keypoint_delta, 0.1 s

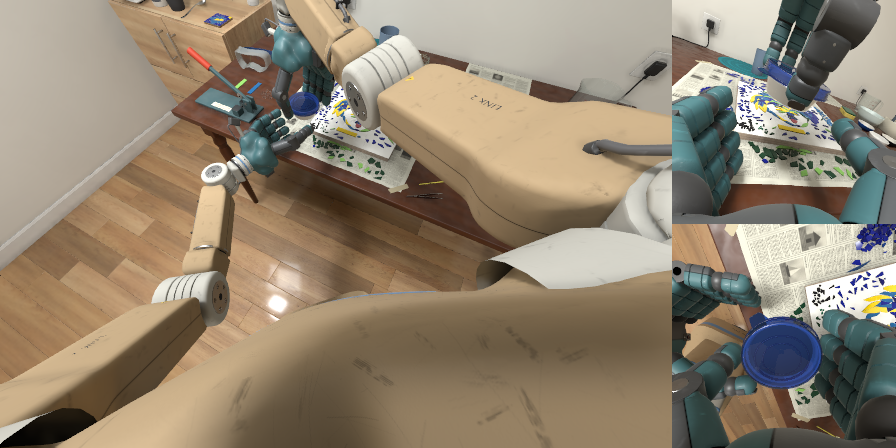R -95 433 625, 0 100 1, 67 -1 74, 88, tips 0 -61 180, 43 52 184, 14 52 184, -14 52 184, -43 52 184. L -135 496 574, 67 0 74, 68 -41 -61, 111, tips 0 70 180, 43 -66 183, 14 -66 183, -14 -66 183, -43 -66 183. Camera 612, 0 90 44, 100 0 0

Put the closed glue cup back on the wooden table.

R532502511511499510487501491t500514500i500493500m500493500r500493500l500493500 L482501481503496496498500502t500499500i500500500m500500500r500500500l500500500
